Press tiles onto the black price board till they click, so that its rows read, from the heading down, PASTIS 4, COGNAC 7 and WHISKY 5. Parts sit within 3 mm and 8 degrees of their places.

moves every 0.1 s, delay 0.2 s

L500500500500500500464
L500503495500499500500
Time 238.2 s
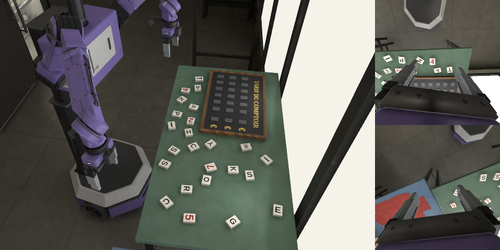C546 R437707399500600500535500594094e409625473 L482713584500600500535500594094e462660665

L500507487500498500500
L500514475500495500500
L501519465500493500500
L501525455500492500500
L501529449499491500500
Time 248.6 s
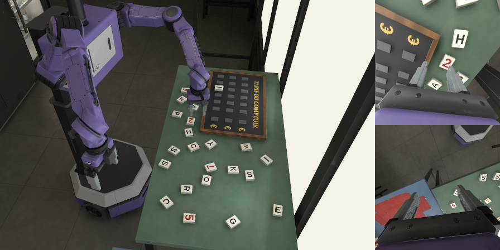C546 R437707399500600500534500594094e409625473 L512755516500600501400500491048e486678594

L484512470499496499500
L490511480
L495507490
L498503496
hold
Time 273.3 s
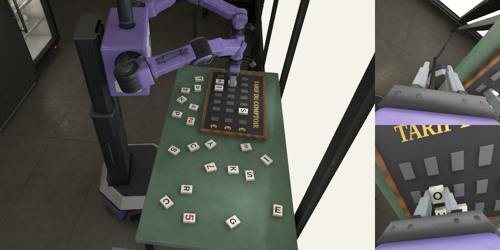C546 R561763585500600500484500401032e513675525 L570755643500600500524500403041e493677668

R500497500500500501510
R500497500500500501509
R499497499
R499492499500500500500
R498485500
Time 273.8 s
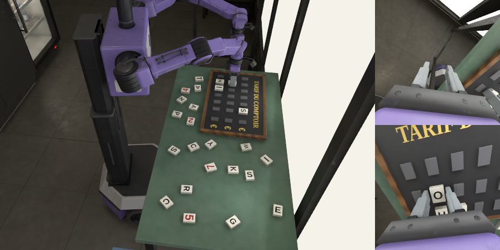C546 R561763585500600500484500401041e513675525 L569755643500600500524500403041e493677668

R492485502500499500500
R483488504500498500500e499484495
R471491508500496500500e498481495
R462491511500494500507
R453494513500493500500
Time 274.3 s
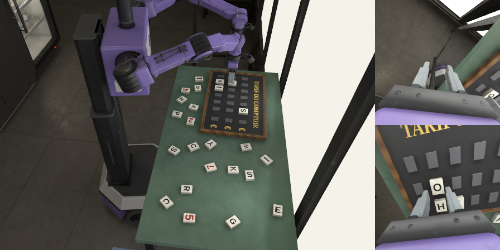C546 R557757586500600500486500401041e512670523 L569755643500600500524500403041e493677668

R448497514500492500500e495483499
R445500515500492501500e495488501
R445503515500492501500e497495503
R451507514500493501500e498500505
R458511512500494500500e501508505
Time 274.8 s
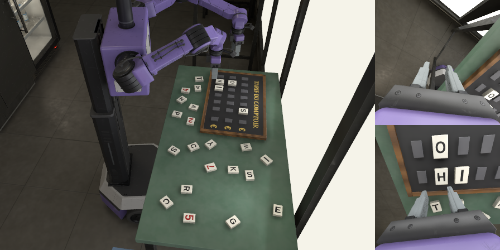C546 R534755593500600500498500400048e510660523 L569755643500600500524500403041e493677668

R469512509500495500500e502510503
R479511506e502510503
R490506502500498500500
hold
R499500500
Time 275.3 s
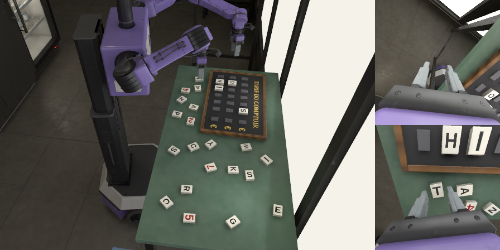C546 R518760597500600500506500400048e510663525 L569755643500600500524500403041e493677668

hold
hold
R500509500e503510500
R500517500500501501500e506519499
R500519500e506520498
R501514500
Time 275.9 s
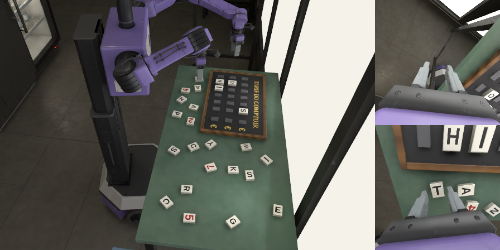C546 R518762597500600500507500400048e510664525 L569755643500600500524500403041e493677668

R500508500
hold
hold
hold
hold
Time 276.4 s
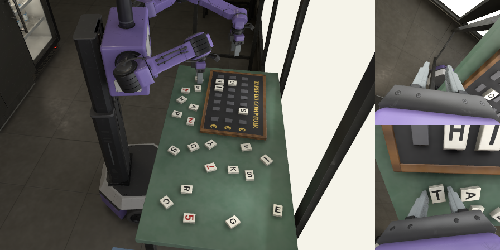C546 R518767598500600500506500400048e511670525 L569755643500600500524500403041e493677668

R500500500500500500460
R500500500500500500460
R500500500500500500467
hold
R500495500
R500487500
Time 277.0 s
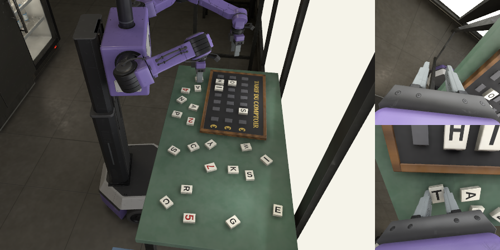C546 R518767598500600500506500400032e511670525 L569755643500600500524500403041e493677668

R503482497
R508481493500501500500
R517482488500502500500
R525481481500503500500
R534483475500504500500
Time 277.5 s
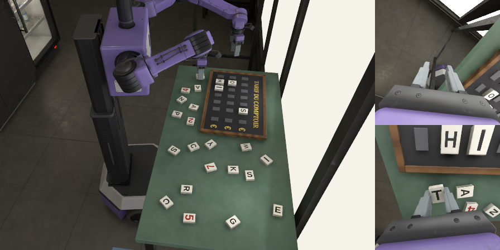C546 R520761596500600500505500400032e512666523 L569755643500600500524500403041e493677668

R542489469500505500500
R546495465500506500500e510504471
R548499464500506500500
R549500464500505500500
R549500464499505500500
